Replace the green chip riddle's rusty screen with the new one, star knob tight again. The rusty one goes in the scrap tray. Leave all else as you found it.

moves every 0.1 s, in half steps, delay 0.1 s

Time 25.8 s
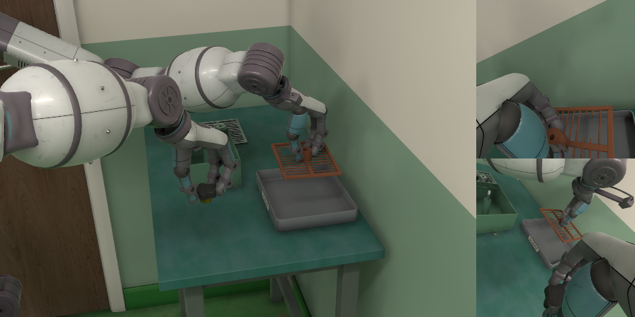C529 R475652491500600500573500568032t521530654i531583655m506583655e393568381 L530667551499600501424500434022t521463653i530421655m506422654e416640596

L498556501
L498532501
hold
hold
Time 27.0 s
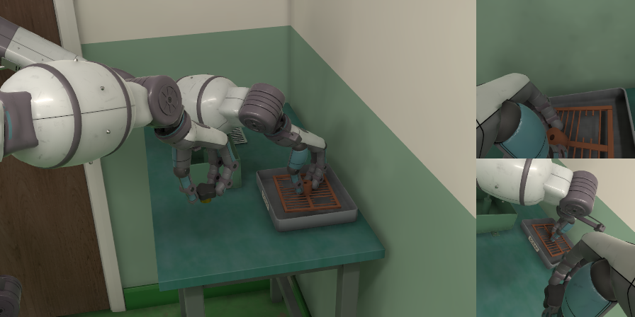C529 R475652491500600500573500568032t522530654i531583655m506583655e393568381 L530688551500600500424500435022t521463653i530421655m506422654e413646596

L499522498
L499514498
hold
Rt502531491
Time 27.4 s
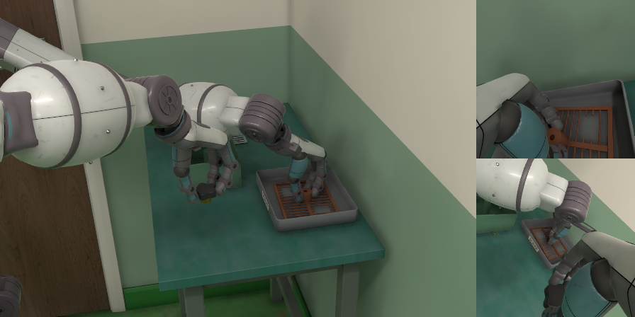C529 R475652491500600500573500568032t522530654i531583655m506583655e393568381 L530693551500600500424500435022t521464653i530421655m506422654e412648595

hold
L500500500
hold
L500502500t502486497i500510497m500503499
L500500500t500501500i500501500m500501500
L500494500i500499500m500499500
L500482500
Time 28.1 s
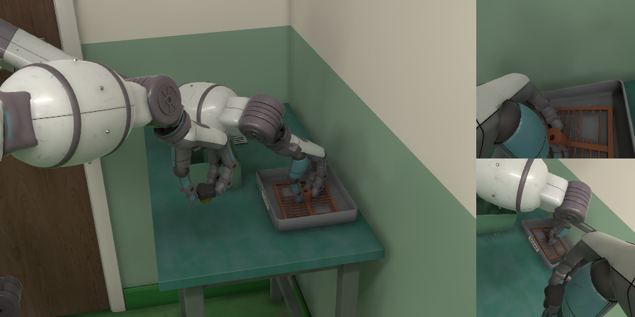C529 R475652491500600500573500568032t521530654i531583655m506583655e393568381 L530692551500600500424500435024t521465653i530420655m506422654e412648595

L500458500t500500499i500499500m500499500e509484512
L500430500i500499500m500499500e514474514
L497408503505500496500t500504500i500495500m500495500e515472518
L492398507515500488500t500508501i500492500m500491500e511478522
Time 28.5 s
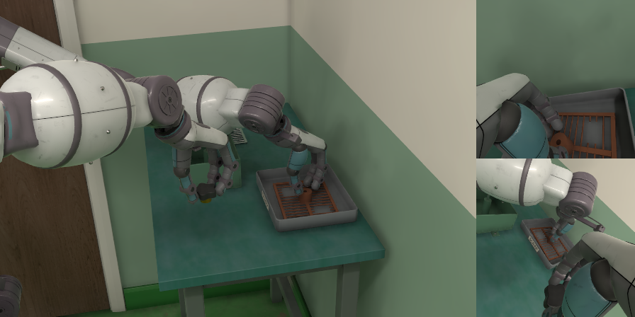C529 R475652491500600500573500568032t521530654i531583655m506583655e393568381 L530685551500600500424500435025t521466652i530419655m506421654e413645597

L481400523522500479500t500511501i500489500m500488500e501488540
L470410544523500476500m500490500e490498562
L456434569527498481500e483504578
L449458584532496489500e481502578
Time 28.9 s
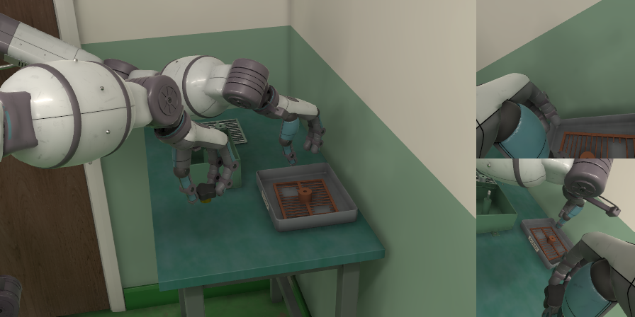C529 R475652491500600500573500568032t521530654i531583655m506583655e393567381 L527665556513598512425518436046t521475653i530408655m506409654e414643605

L448476591530496499500e481498576
L449488595521494511500e481494572
L449498600512494521500e478494569
L448500602508494525500e477494567
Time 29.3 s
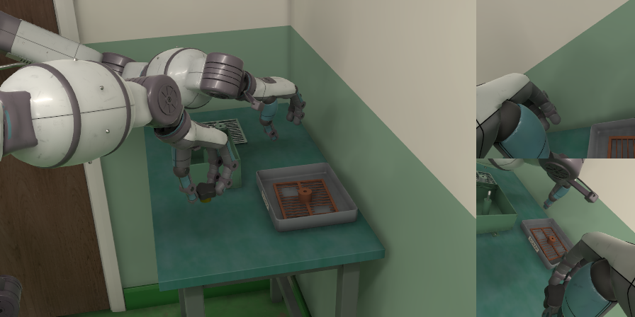C529 R475652491500600500573500568032t521530654i531583655m506583655e393568381 L517658574516594530428532439050t521477653i530407655m505407654e410643621

L448500604505494524500e472494567
L448504604501494525500e472496565
L448502602499494520500e465498570
L448500602e453502577
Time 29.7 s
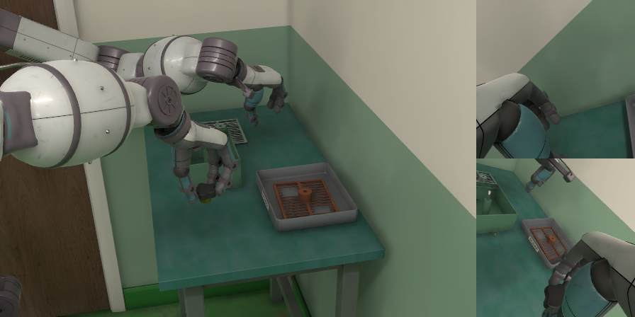C529 R475652491500600500573500568032t521530654i531583655m506583655e393568381 L505658597498594534425521437050t521477653i530407655m505407654e402642638

L456500580501498504500
L476498544
hold
hold
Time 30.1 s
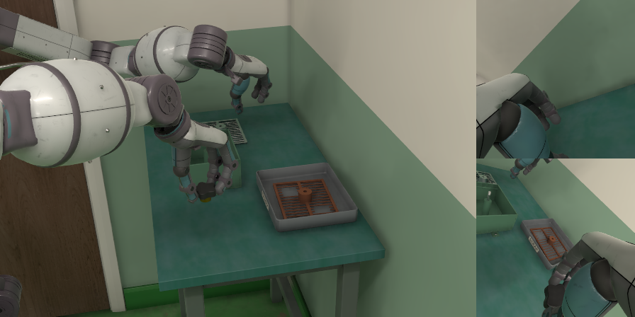C529 R475652491500600500573500568032t521530654i531583655m506583655e393567381 L498658611496594534426519436050t521477653i530407655m505407654e396643647

hold
hold
hold
L499500503
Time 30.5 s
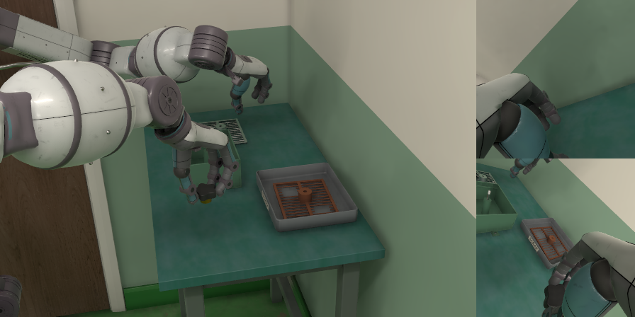C529 R475652491500600500573500568032t521530654i531583655m506583655e393567381 L498658610495594534426519436050t521477653i530407655m505407654e397643646

hold
hold
L500500500
hold
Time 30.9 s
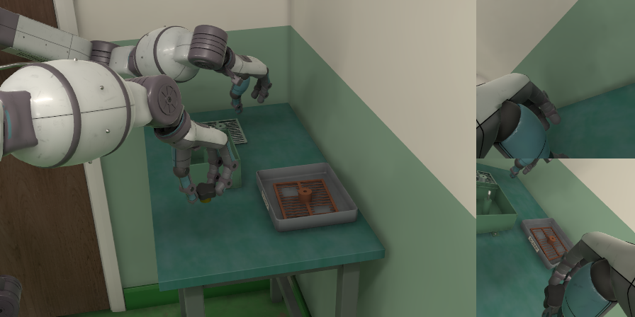C529 R475652491500600500573500568032t521530654i531583655m506583655e393567381 L498658610495594534426519436050t521477653i530407655m505407654e397643647

hold
Le498514490
Le493538471
Le487556451
Le486560443
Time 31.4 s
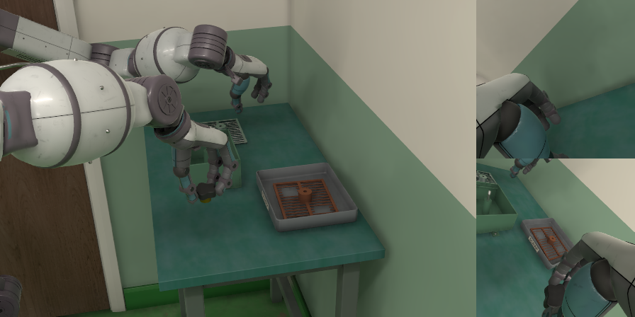C529 R475652491500600500573500568032t521530654i531583655m506583655e393568381 L498658610495594534426519436050t521477653i530407655m505407654e395649642

Le487560439
Le485558435
L500500500e486554430
Le486550426
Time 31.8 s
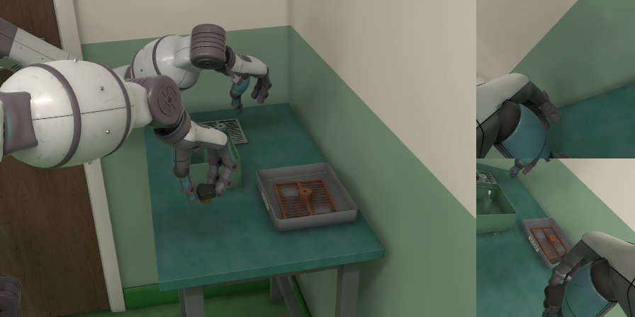C529 R475652491500600500573500568032t521530654i531583655m506583655e393568381 L498658610495594533426519436050t521477653i530407655m505407654e393658632

L498502501e488546425
L498502501502498499500e490530448
hold
hold
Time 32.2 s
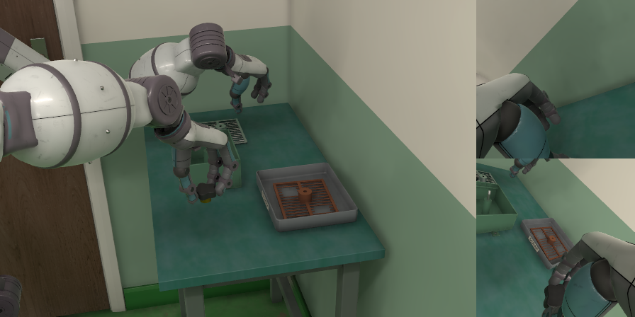C529 R475652491500600500573500568032t521530654i531583655m506583655e393567381 L498658610495594533426519435050t521477653i530407655m505407654e390667618

hold
hold
hold
L479500538
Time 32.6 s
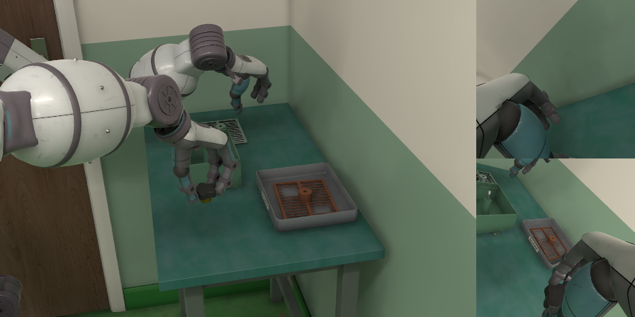C529 R475652491500600500573500568032t521530654i531583655m506583655e393567381 L498658610495594534426519435050t521477653i530407655m505407654e390667618

L458500579
L443500606500498500500
L442500604
L443506600500498500500e438512567
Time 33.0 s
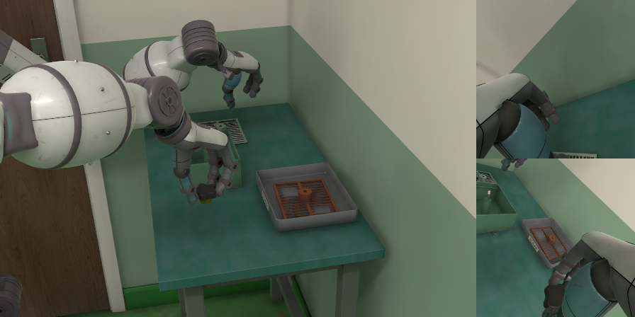C529 R475652491500600500573500568032t521530654i531583655m506583655e393568381 L491658623495594534426520435050t521477653i530407655m506407654e383669627

L449518593497498499500e435512564
L455542582488498498500
L464566568475498497500
L476580548468498495500
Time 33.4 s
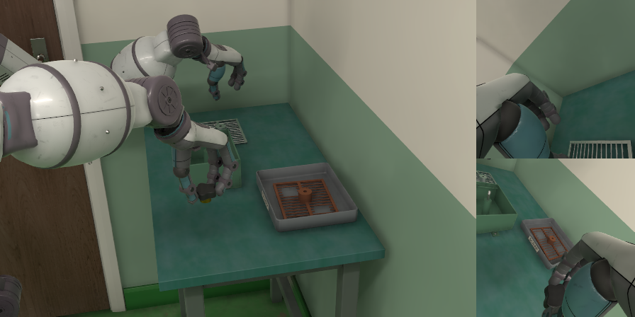C529 R475652491500600500573500568032t521530654i531583655m506583655e393568381 L480664643496596529427517433050t521477653i530407655m506407654e366674639

L486578529467498493500
L494562513469500493500
L497542508470500495500
L500520504481500497500
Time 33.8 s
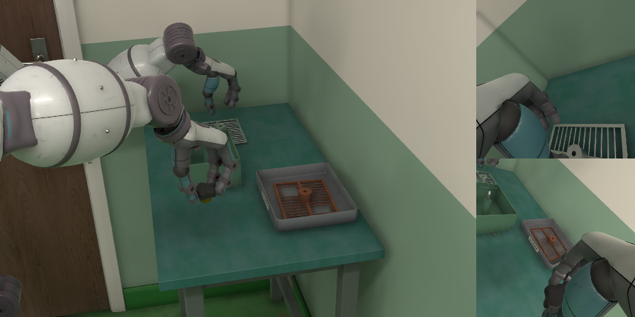C529 R475652491500600500573500568032t521530654i531583655m506583655e393568381 L478677648499600509428505431050t521477653i530407655m506407654e359679637

hold
hold
L500498500500500500500
hold
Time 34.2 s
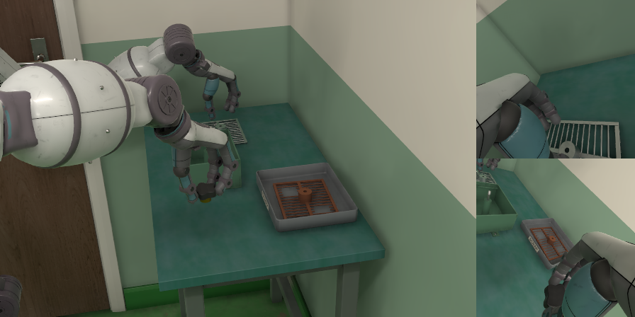C529 R475652491500600500573500568032t521530654i531583655m506583655e393568381 L477680648500600500428500431050t521477653i530407655m506407654e357681636

hold
Rt501531490m501489495 L497514499
L496530500
L493550498e473512498
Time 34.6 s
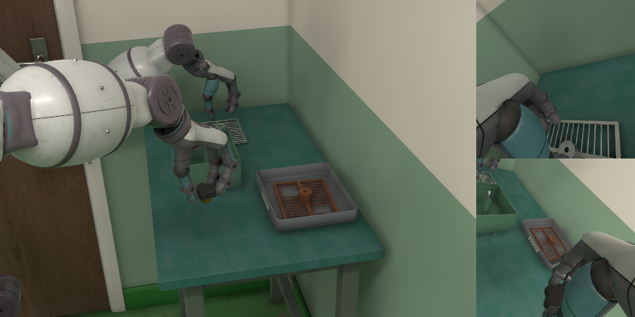C529 R475652491500600500573500568032t521530653i531583655m506583654e393568381 L477682648500600500428500431050t521477653i530407655m506407654e356681636

L496558500e471514496
L496554500e474512495
L497536499e483508496
L500518500
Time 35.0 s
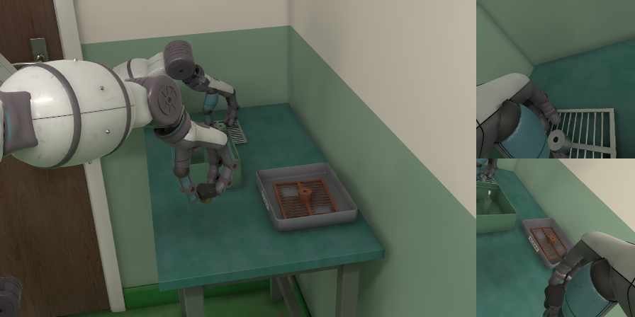C529 R475652491500600500573500568032t520530653i531583655m506583654e393568381 L476692648500600500428500431050t521477653i530407655m506407654e351684635

L500506500
Rt503530491
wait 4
L502500499
hold
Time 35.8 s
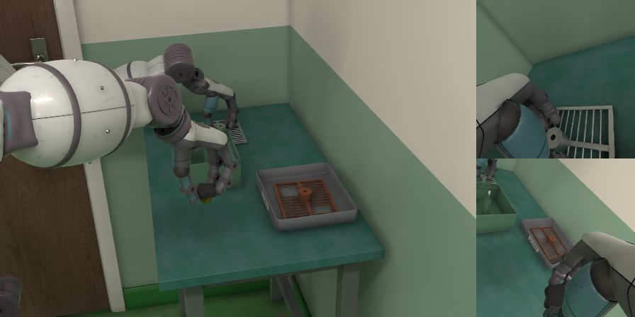C529 R475652491500600500573500568032t520530653i531583655m506583654e393568381 L476693648500600500428500431050t521477653i530407655m506407654e351684635

L501500497
hold
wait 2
Rt504530491 Lt500495500i500505499m500503500
Lt500491500i500509499m500507500
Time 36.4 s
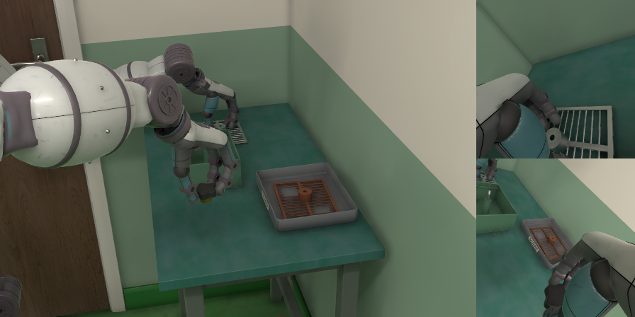C529 R475652491500600500573500568032t520530653i531583655m506583654e393568381 L476693648500600500428500431050t521477653i530407655m506407654e351684635

Lt500488500i500512500m500510500
Lt500488500i500511500m500511500
Lt500489500i500511500m500511500
Lt500497500i500503500m500511500
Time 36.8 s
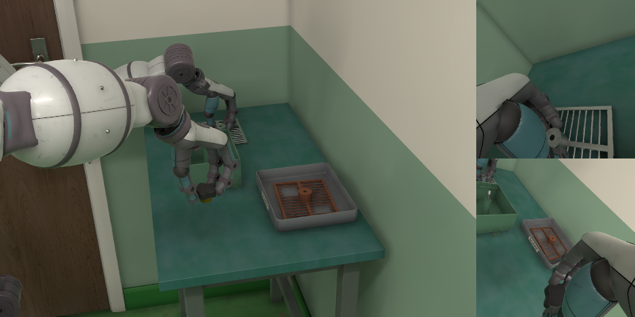C529 R475652491500600500573500568032t521530653i531583655m506583654e393568381 L476693648500600500428500431028t521466653i530418655m506416654e351684635

Lt501496499i500504499m500499500
Lt502485495i499511496m501501498
Lt503475491i499517494m501503497
Lt502481494i499513496m500504498
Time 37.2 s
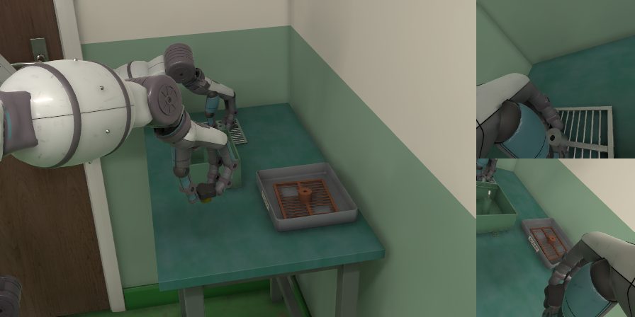C529 R475652491500600500573500568032t521530653i531583655m506583654e393568381 L476693648500600500428500431024t522465654i530420655m506420654e351684635

L501492502t502479494i499516495m500506498
L501480502
L500458500t502477493i500518495m501507498
L500434500t503474492i500519494
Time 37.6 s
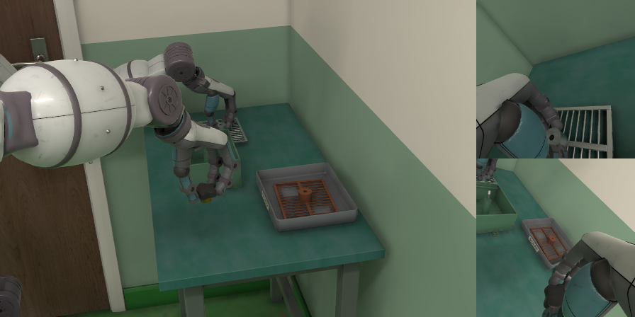C529 R475652491500600500573500568032t521530653i531583655m506583654e393568381 L477690648500600500428500431022t521463653i530421655m506421654e352683635

L500408500t503472490i499521493m501508497
L500390500
L499388492m500509496
L498394479
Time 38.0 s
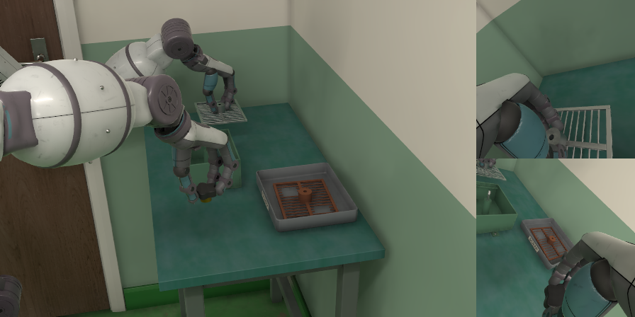C529 R475652491500600500573500568032t521530653i531583655m506583654e393568381 L477673648500600500428500431021t521462653i530421655m506421654e358680637

L497412454e551476497
L494432425e545486482
L491458400e537498464
L492476387e530506452
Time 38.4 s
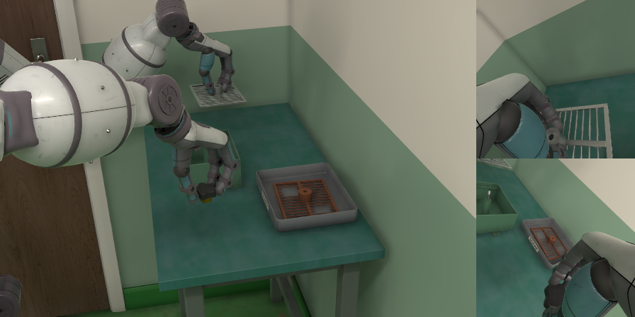C529 R475652491500600500573500568032t521530653i531583655m506583654e393568381 L475657637500600500428500431020t521462653i530421655m505421654e368675636

L493488395e524508452
L494494414e518510452
L495498431e516522414
L494498436e514532376
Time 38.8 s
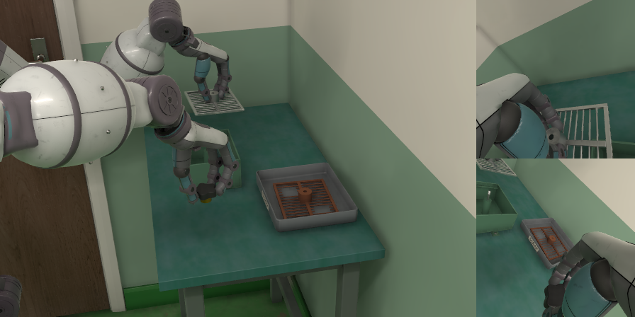C529 R475652491500600500573500568032t521530653i531583655m506583654e393568381 L474655617500600500428501431020t521462653i530421655m505421654e372677626

L492498419e512532349
L491498400e507524349
L491500396e503514370
L492504409e497508405
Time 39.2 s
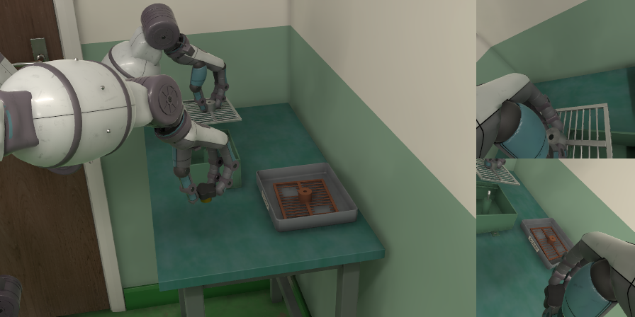C529 R475652491500600500573500568032t521530653i531583655m506583654e393567381 L472656598500600500428500431020t521462653i530421655m505421654e374683593

L494518436e488508458
L497536458e478512504
L499542481e477512528
L500534494e484510530
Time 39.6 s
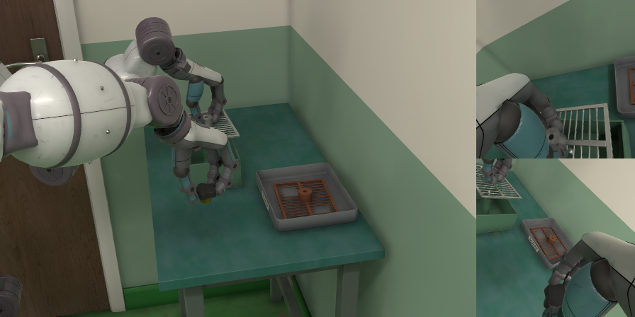C529 R475652491500600500573500568032t521530653i531583655m506583654e393567381 L471662588500600501428500431020t521462653i530421655m505421654e370685590

L499516498e491504521
hold
hold
hold
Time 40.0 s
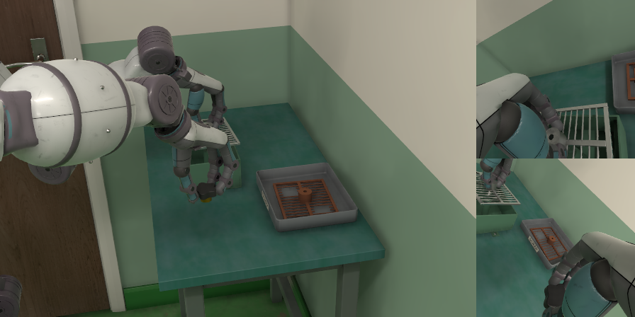C529 R475652491500600500573500568032t521530653i531583655m506583654e393567381 L471664587500600500428500431020t521462653i530421655m505421654e369686592

hold
L497504499501506497500
L495510498504514494500
L495514498504512494500
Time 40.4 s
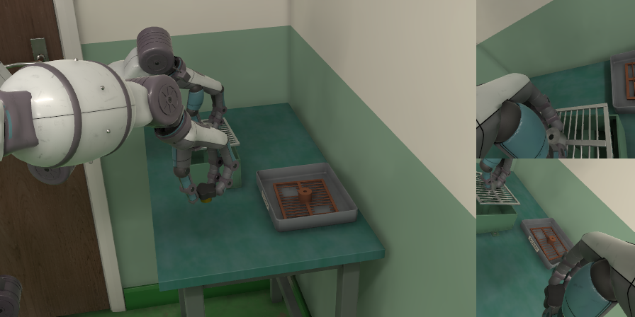C529 R475652491500600500573500568032t521530653i531583655m506583654e393567381 L471665587501600501426501433020t521462653i530421655m505421654e369686593

L497510499501506497500
L500508500
L500508500t502474491i499521492
hold
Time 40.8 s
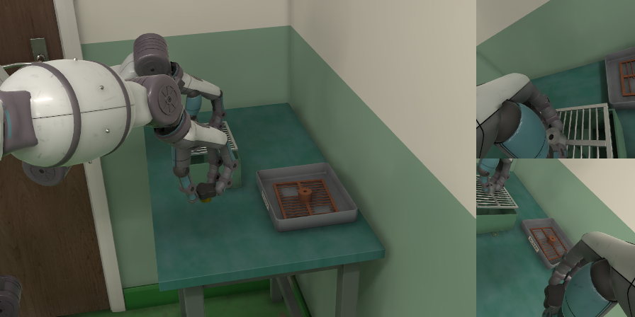C529 R475652491500600500573500568032t521530653i531583655m506583654e393567381 L471668587503600502423503436020t521462653i530421655m505421654e364688594

hold
hold
hold
hold
L500506500
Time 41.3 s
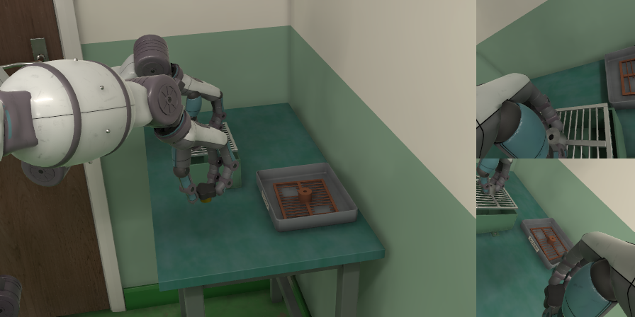C529 R475652491500600500573500568032t521530653i531583655m506583654e393567381 L471668587503600502423503436020t521462653i530422655m505421654e364688594

L499512498
L499516498
L500510500
Rt504531491
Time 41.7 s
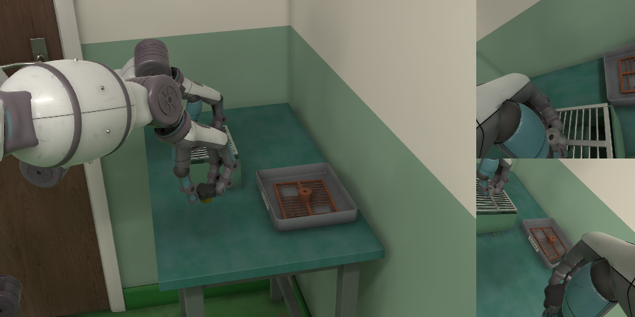C529 R475652491500600500573500568032t521530653i531583655m506583654e393567381 L471671587503600502423503436020t521462653i530422655m505421654e363689594

L498500501
hold
hold
hold
L500504500
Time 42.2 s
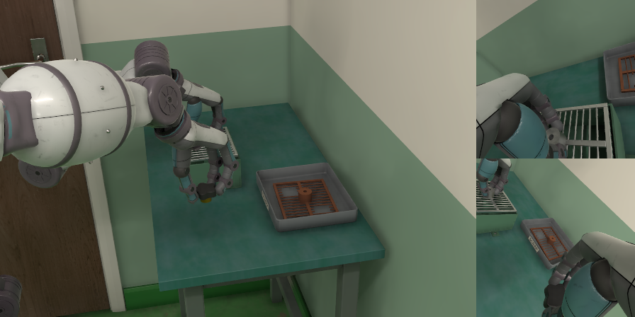C529 R475652491500600500573500568032t522530653i531583655m506583654e393567381 L471672587503600502423503436020t521462653i530422655m505421654e362689594

L500512500
L500516500
L500514500
L500510500
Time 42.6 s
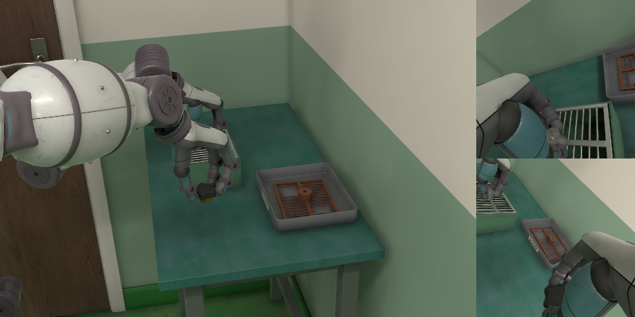C529 R475652491500600500573500568032t522530653i531583655m506583654e393567381 L471674587503600502423503436020t521462653i530422655m505421654e360690594

L500508500
hold
L498502501
hold
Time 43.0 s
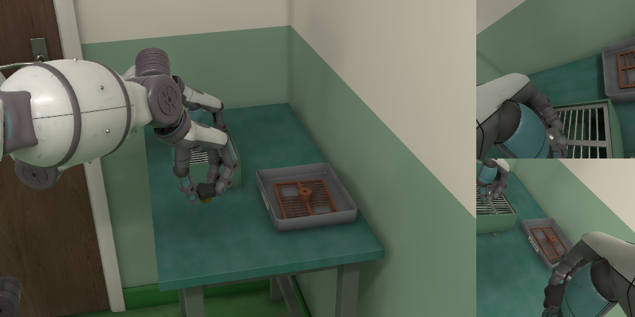C529 R475652491500600500573500568032t522530653i531583655m506583654e393567381 L471676587503600502423503436020t521462653i530422655m505421654e359690594

hold
hold
R498498518 L500504500t500487496i500511497m501505498
R498498539 L500500500t500501500i500501500m500501500
R495500571e554478539 L500488500i500499500m500499500
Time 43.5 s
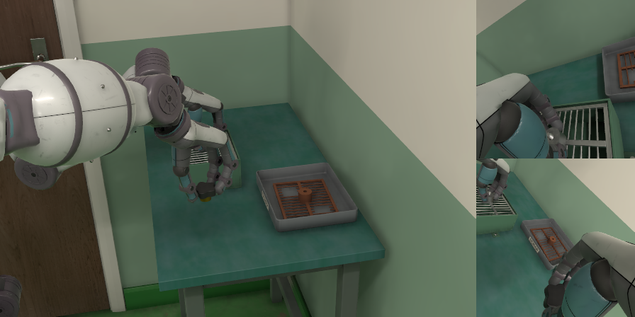C529 R475652493500600500573500568032t522530653i531583655m506583654e394567382 L471676587503600502423503436021t521462653i531422655m505421654e359691594

R494502595e571472556 L500474500
R493500612e583474570 L496446506500500496500t500500499i499499500m500499500e521490511
R492498617e585482579 L487428516503500490500t500501500
R490498618e582486584 L469430540507500484500t500505500i500495500m500495500e512494515
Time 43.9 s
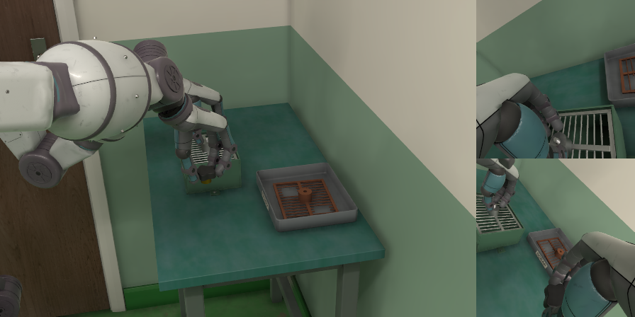C529 R474652512499600500573500568032t522530653i531583655m506583654e407563392 L470669588505600502423505436024t521464652i530420655m505419654e362690595

R490502618e579492587 L450448565507500480500t500508501i500492500m501492500e457512549
R493498619m501490497e574492591 L436468583509500475500t500511500i500489499m501489500e416518572
R491496620e572492596 L429484592509500473500t500509500i500491499m501491500e389520578
R488504618e567500600 L424504596508500477500i500494500m500495500e374526569
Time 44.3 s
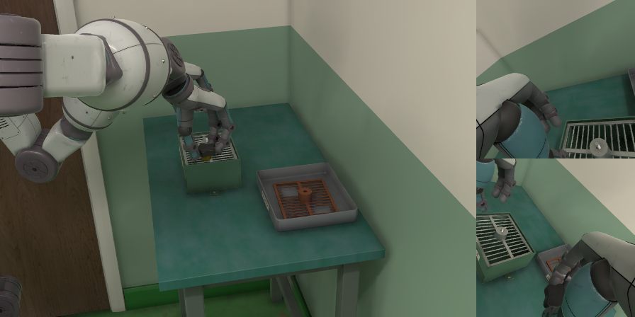C529 R472653539499600500573501568032t522530653i531583655m506583654e428560415 L459659604522597508426522437045t521474653i530409654m506408654e349693608

R492500617e562500603 L428502597508500477500e372518568
R494500616e556500605 L430504596e385508562
R494500616e551502607 L432506595502498495500e400500558
R492500617e545502609 L433502597e412492556
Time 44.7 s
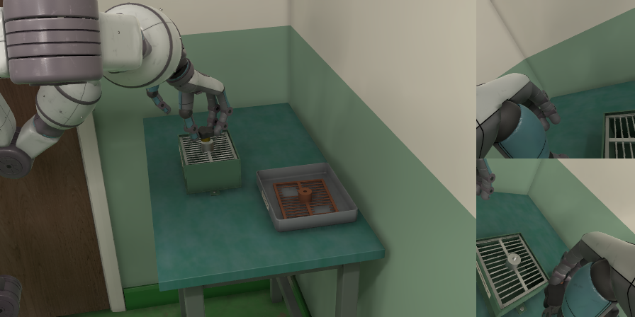C529 R471653560499600500573501568032t522530653i531583655m506583655e437559430 L447659621532594512428532438050t521477653i530406655m505407654e331695618

R491504615e541506609 L434504595e413490553
R493506604e532510597 L439502586
R495514586e524516583 L448502574
R497536557e518528562 L461500554
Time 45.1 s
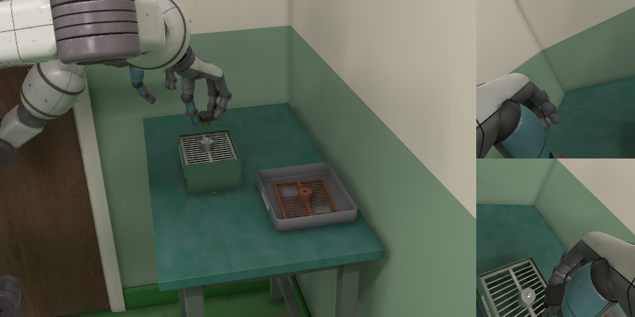C529 R470654584499600499573501568032t522530653i531583655m506583655e447561456 L433659641532594512429532438050t521477653i530406655m505407654e310692631

R498550533e513536538 L475500534
R499552513e509536522 L489502515
R501536504 L498500505
R502518499
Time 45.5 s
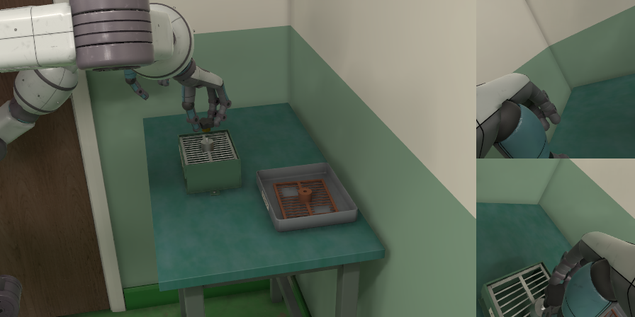C529 R470662589500600500573501568032t522530653i531583655m506583655e448566462 L430659646532594512429532438050t521477653i530406655m505407654e306691633

hold
hold
hold
hold
R497506499
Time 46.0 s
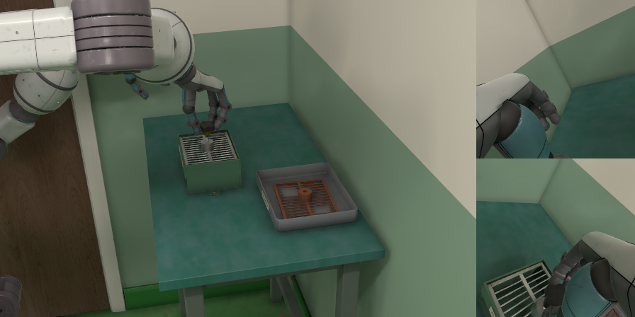C529 R470664589500600500573500568032t522530653i531583655m506583655e449568462 L430659646532594512429532438050t521477653i530406655m505407654e306691633

R495512498
R495516498
R497514499
R500512500
